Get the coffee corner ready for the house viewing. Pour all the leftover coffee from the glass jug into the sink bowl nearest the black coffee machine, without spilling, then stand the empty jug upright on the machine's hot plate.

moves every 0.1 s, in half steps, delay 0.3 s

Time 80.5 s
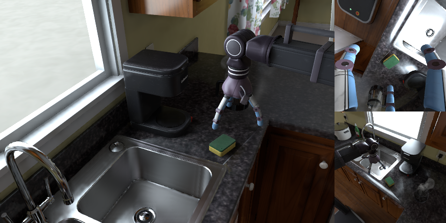C533 R546639449500600500412500547142t500418647i571541647m429541647e565578432

hold
R501500504500502500500t500502500i499499500m501499500
R503500509502506502500t500512504i485491505m515491505
R505500517503514505500t500502500i498499500m502499500
R508500524503518505500t500508502i489494503m511494503
R511500534505526507500t500521503i473484503m527484503
R513498545507534509500t500501500i498499500m502499500
R516498553508540511500t500490497i512507496m488507496
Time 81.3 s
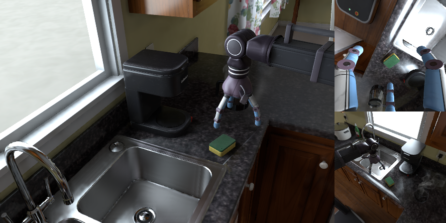C533 R547639451499600501414498551133t500424648i564537649m436537649e566578433

R517498557508542511500t500485496
R519496560508544511500
R517496559508544513500
R517496559506544513500i502501499m498501499
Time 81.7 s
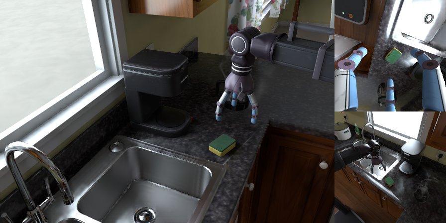C533 R549639459494600506426492567127t500426648i561535649m439535649e571578438

R517496559506544513500
R517494559506544513500
R519494560506544513500
R519494560504544515500
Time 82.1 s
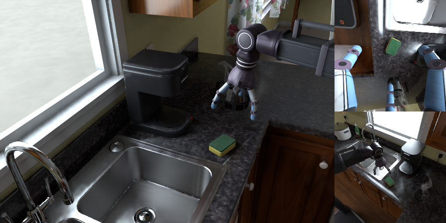C533 R552638469489599512448484584139t500422647i567539647m433539647e576578444

R519494560504544515500
R517494559504544515500
R516492561504544515500
R517492559503544517500
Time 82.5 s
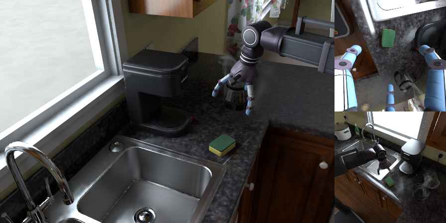C533 R555637480484597518473478594140t500422647i568539647m432539647e580578450

R516492561503544517500
R519492560501544516500
R516492561501542516500
R518492562501542518500
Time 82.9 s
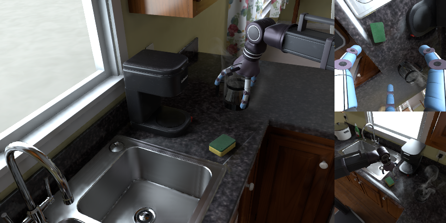C533 R557636491481595524501475597140t500422647i568539647m432539647e584578456

R518492562501542518500
R519492560501544518500
R517492559499544518500
R516492561499542518500
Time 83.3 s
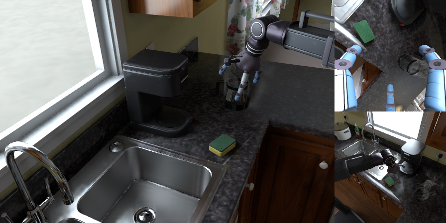C533 R560635502478593530528476593140t500422647i568539647m432539647e587578463

R516492561499542518500
R518492564499542518500
R516492561499542518500
R516492561499542520500
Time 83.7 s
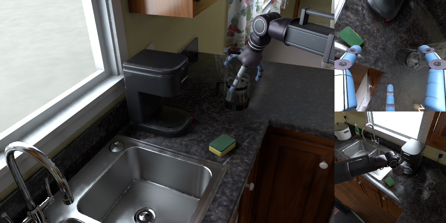C533 R563633512477591536554481582140t500422647i568539647m432539647e590578470

R518492562499542520500
R518492562499542520500
R518492564497542520500
R516492563497542520500
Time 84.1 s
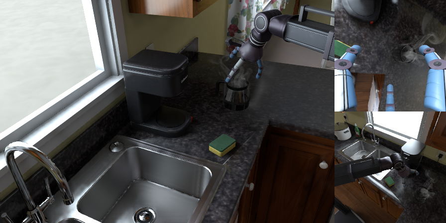C533 R566632523476588541575490566140t500422647i568539647m432539647e593578477

R516494563497542520500
R516494563497542520500
R518494564496542522500
R518494564495540521500
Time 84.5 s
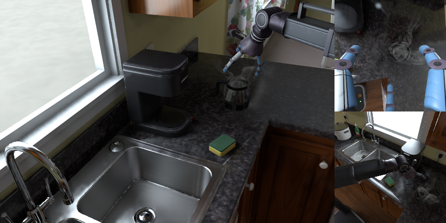C533 R569631534477586545589501545140t500422647i568539647m432539647e594578485

R518496562495540519500
R515496555495536517500
R513496547496530514500
R510498536498522512500
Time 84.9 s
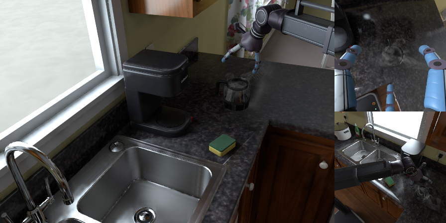C533 R572630546478585548597514521140t500422647i568539647m432539647e596578494

R508498526499516508500
R504500515499512506500
hold
R500498502
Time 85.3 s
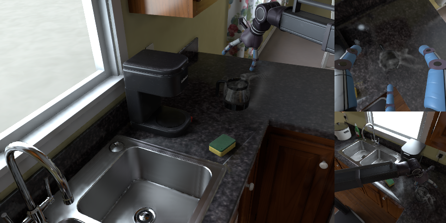C533 R574629554479584550597522503140t500422647i568539647m432539647e597578500

hold
hold
hold
R500504500
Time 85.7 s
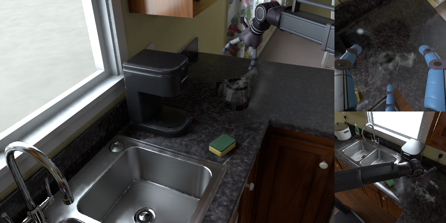C533 R575629555480584551597524499140t500422647i568539647m432539647e597578501

R500514500e500514500
R500530500e500530500
R500548500e500544502
R500562500e499552506
R500570500e498556510
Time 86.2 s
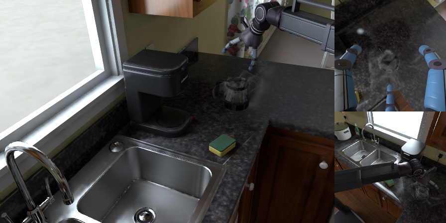C533 R575630555480584551597524499140t500422647i568539647m432539647e597580501

R500566500e499556506
R500564500e499556504
R500564500e500556502
R500564500e500556502
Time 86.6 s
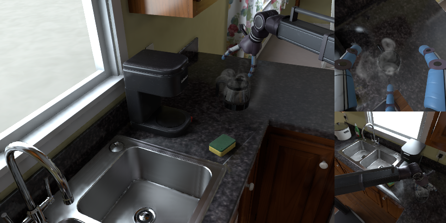C533 R575640555480585549597523499140t500422647i568539647m432539647e596589502

R500564500e500556502
R500564500e500556502
R500562500e502556500
R502556500e503556496
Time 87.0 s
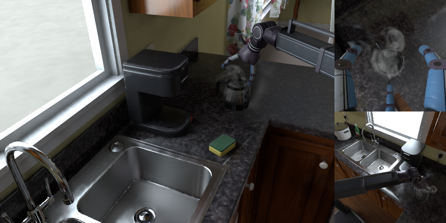C533 R575650555480585549597523499140t500422647i568539647m432539647e596599502

R502544500e503548494
hold
hold
hold
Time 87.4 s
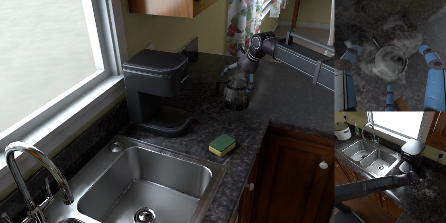C533 R575660555480584550597524499140t500422647i568539647m432539647e597609501

hold
hold
R498504500496500497500
R498508502493500495500
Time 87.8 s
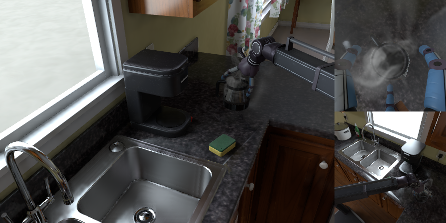C533 R575662555480584551597524499140t500422647i568539647m432539647e597610501

R497516504487500490500
R497522508482500485500
R494528509475500480500
R492530511471502477500
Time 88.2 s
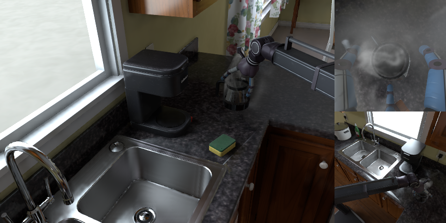C533 R575663555482586548598521499140t500422647i568539647m432539647e595610503

R492528511468502475500
R492522511468502473500t500504500i498499500m502499500
R492516511470502475500t500505500i496498500m504498500
R492510509473500477500t500505500i496498500m504498500
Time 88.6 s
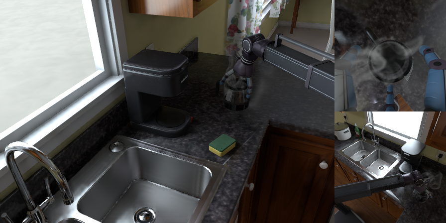C533 R574668556494594533600508496140t500422647i568539647m432539647e588611513

R495506505480500485500i496498500m504498500
R497504504487500490500t500502500i496498500m504498500
Rt500502500i496498500m504498500
Rt500502500
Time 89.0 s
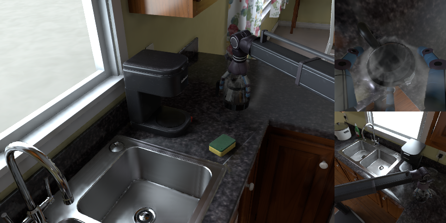C533 R573671558507598517600494495129t500428647i563536647m437536647e579610524

Rt500503500
Ri495497501m505497501
Rt500515501i478487501m522487501
Rt500502500i497498500m503498500
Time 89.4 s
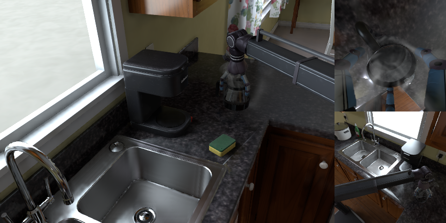C533 R573671558509598515600492495121t500431647i559534647m441534647e578611526

Rt500505499i498499499m502499499
Rt500505499i505503499m496503499
Rt500508499
Rt500510499m498501499
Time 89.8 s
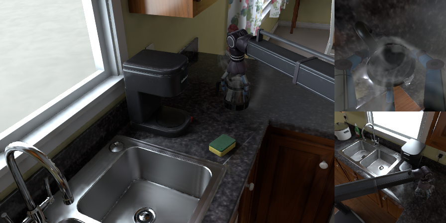C533 R573671558509598515600492495104t500437647i552530648m449529648e578611526

Rt500506500i489494500m511494500
Rt500521498i469482496m531482496
Rt500533494i454473487m545474487
Rt500536492i453473485m545475485
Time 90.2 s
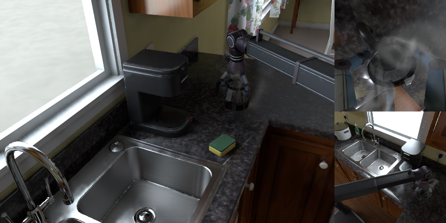C533 R573671558509598515600492495099t500445646i552530647m450529647e578611526

hold
Rm543476485
hold
R498500498500500498500i452473485m543475485
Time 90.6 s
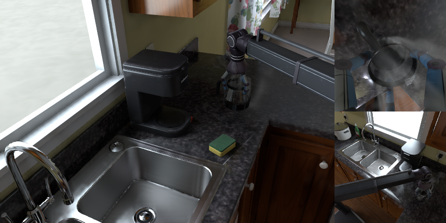C533 R573671558509599515600492495094t500447646i551528647m453527647e578611526

hold
hold
R498498498
R498488498e499488496
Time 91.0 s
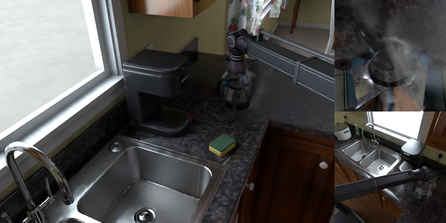C533 R573671558509599514600492495093t500448646i550529647m453527647e578611526

R498472498e498472498
R498454498e496456497
R500440498i454472485e498448498
R500434498e498444498
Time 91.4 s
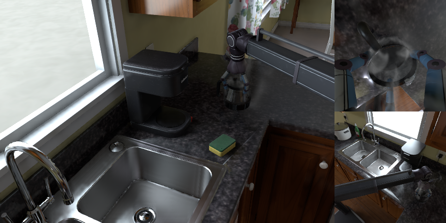C533 R573670558509599514599491495093t500447646i550529647m453526647e578609526

R500444498e500450498
R500464498e502470500
Re502488500
hold
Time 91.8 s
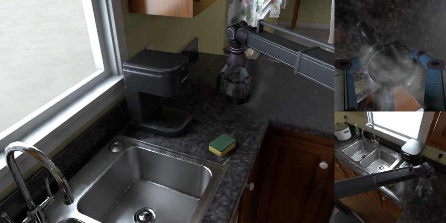C533 R573660558510598515599491495093t500447646i550528647m453526647e577599526

hold
hold
hold
R498496489500498500500i455471485m544477485
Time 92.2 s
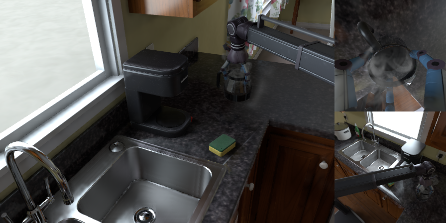C533 R573658558510598515599491495093t500447646i550528647m453526647e578598526

R492498476500496500500
R483498455500494500500
R474498433502492500500
R464498409502488500500
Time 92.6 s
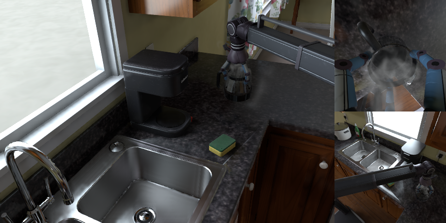C533 R572658557510598514600491496093t500447646i550528647m453526647e577597525

R455498391502484500500
R446498380502482500500
R443498375502482500500
R439498375500482500500
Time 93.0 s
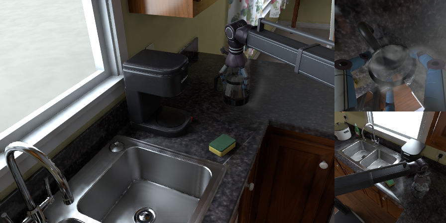C533 R567658543509598516600491502093t500447646i550528647m453526647e573597511

R437498376500482500500
R435498378500480500500
R432498382502480500500
R430498383500480500500
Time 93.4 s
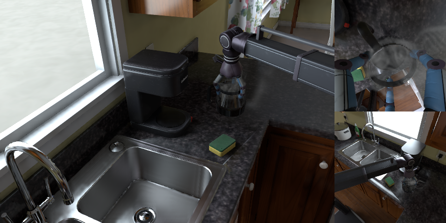C533 R556658522507598517599491513093t500447646i550528647m453526647e566597490

R425498385500482500500
R423498384500482500500
R421498386500482502500
R419498390499480504500
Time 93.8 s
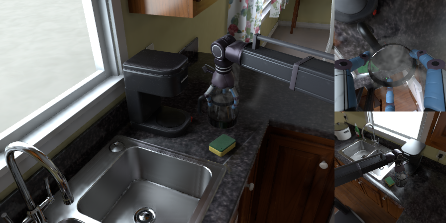C533 R544658502505598518596490525093t500447646i550528647m453526647e557597471

R416498393501480508500
R413498397501480516500
R411496399500480524500
R411492400499480532500
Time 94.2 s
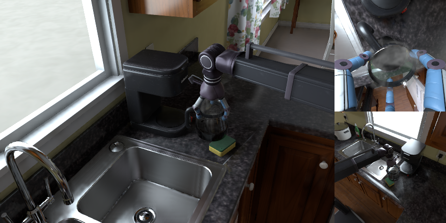C533 R529658482502598519593492536093t500447646i550528647m453526647e547597453

R410488404498480538500
R413482411497482542500
R416476418497482544500
R419470424497484546500
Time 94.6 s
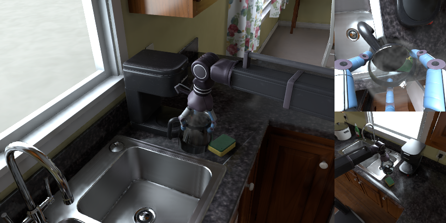C533 R513657465483597518588507547093t500447646i550528647m453526647e543597438

R420464428495484546500
R420458430493484545500
R418452432493482545500
R414448431491482545500
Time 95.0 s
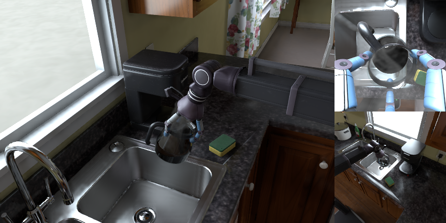C533 R497653451458590513578529555093t500448646i550528647m453526647e544597428

R410446431491482543500
R404448432490482539500t500531492i454470484m544476484
R401452435491482533500
R408464445492482525500
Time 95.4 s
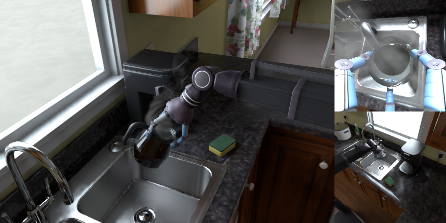C533 R481645439436576503562550560092t500450646i550528647m453526647e542597423

R422474455495486517500
R443484466496490510500
R463488478499494506500
R482492489
